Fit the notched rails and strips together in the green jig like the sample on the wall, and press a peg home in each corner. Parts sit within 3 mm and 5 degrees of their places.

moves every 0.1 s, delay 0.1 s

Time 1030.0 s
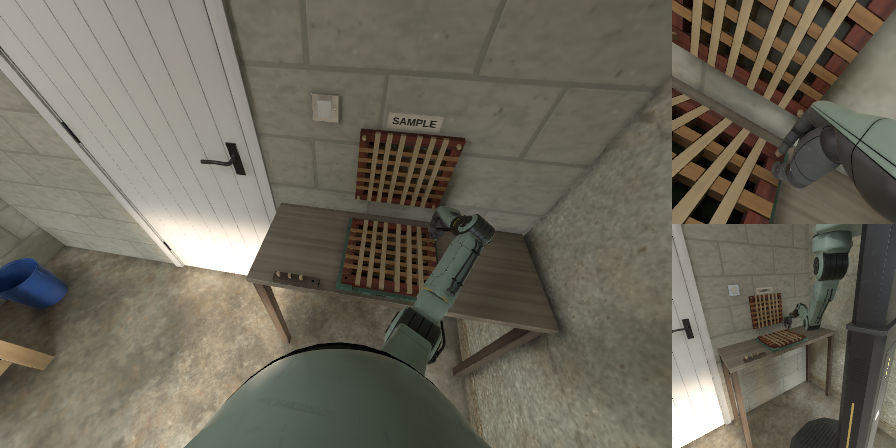C549 R587683403490598518519484597007t519538648i521575650m508553590r486549579e539644297 E501549

R480481493497498500500i499505501
R464478488498496499500i500498499
R451485483498495499500i500496499
R443495480497495499500
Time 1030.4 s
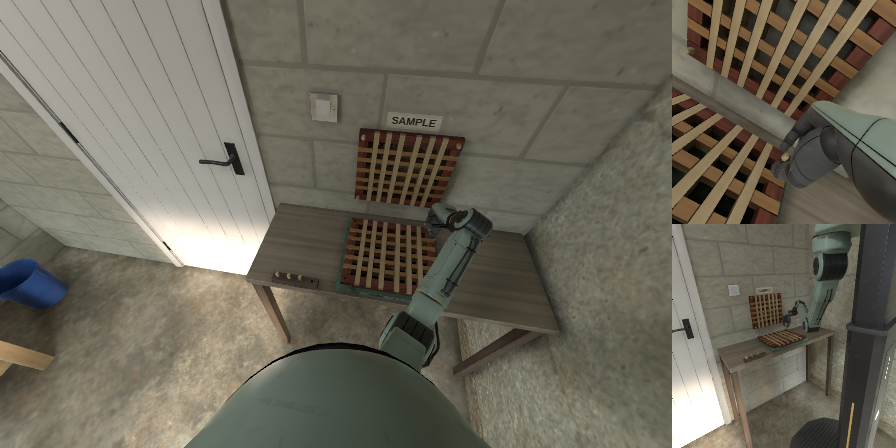C549 R576676398491598515515486598009t519538648i520578651m508553590r486549579e531650292 E501549

R443499480497495499500i500498499
R443501480497494499500
R442501479497494499500
R442500479498494499500
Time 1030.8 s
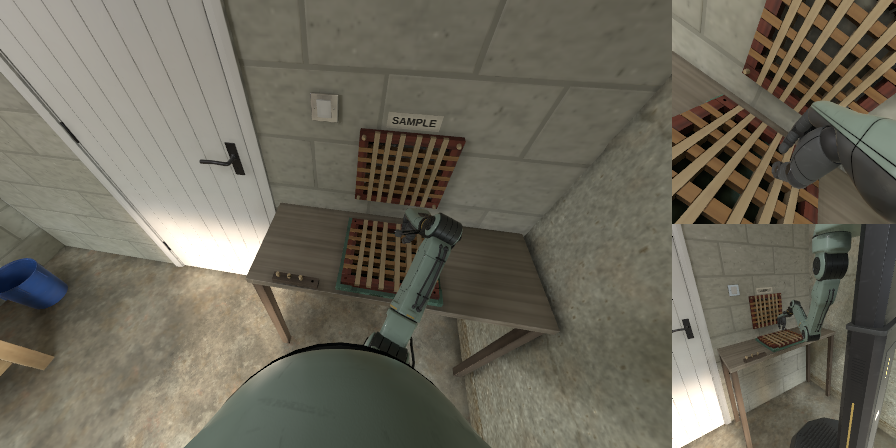C549 R551675389492599511507489599007t519537648i521575650m508553590r486549579e518658283 E501549

R442500480498494499500
R442501480497494499500
R442501479497494499500
R442500479498494499500
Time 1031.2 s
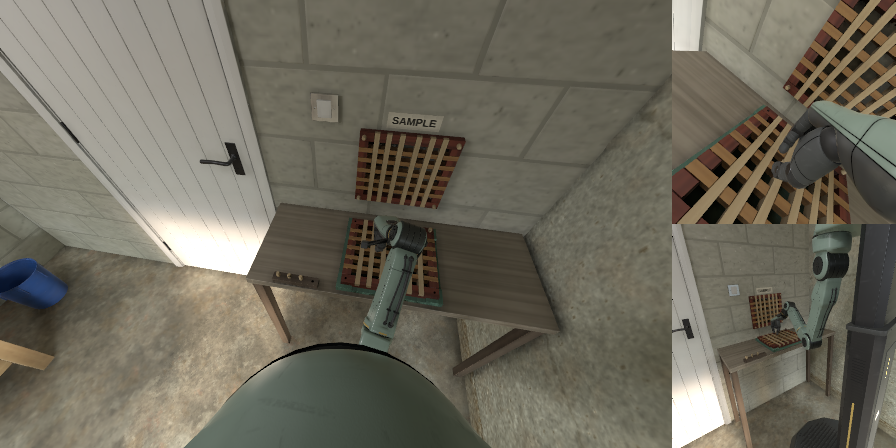C549 R526675380494600508499492600007t519537648i521575650m508553590r486549579e507663274 E501549

R442500479498494499500
R442501479498494499500
R442501480498494499500
R443501480498494499500
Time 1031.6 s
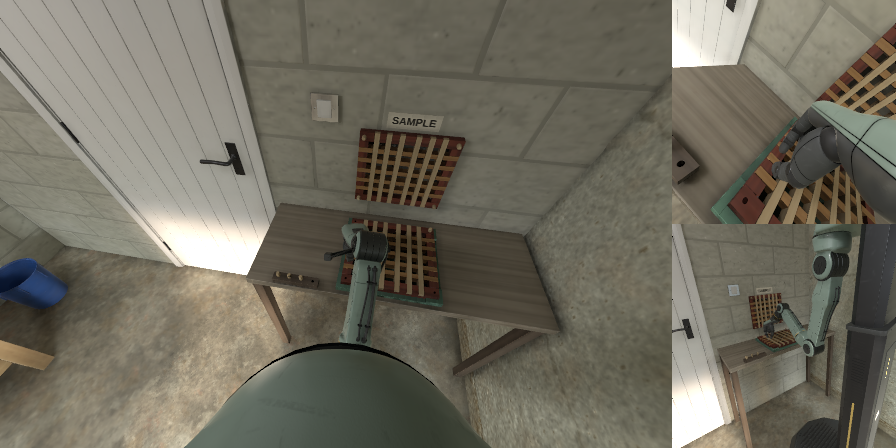C549 R501675370497600505490494599007t519537648i521575650m508553590r486549579e499666265 E501549

R443501479498494499500
R445504480498494499500
R450511482498495499500
R461516486499496500500
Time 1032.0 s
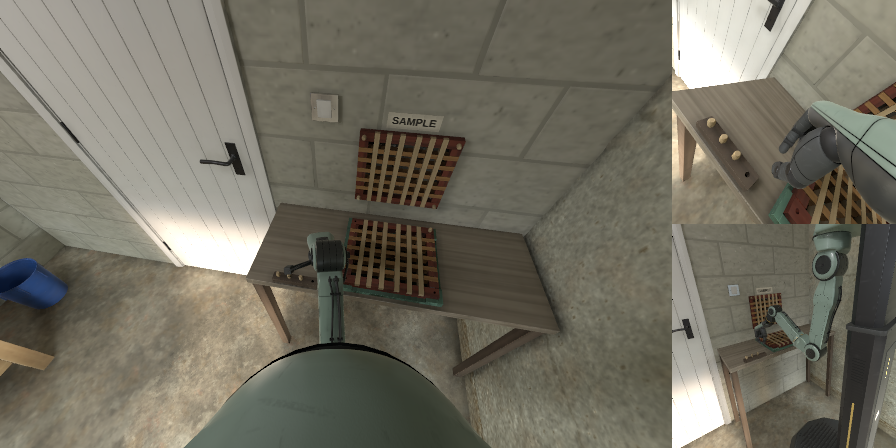C549 R476677362499600503482497598007t519537648i521575650m508553590r486549579e495667259 E501549

R475518491
R488515495499499501500
hold
hold
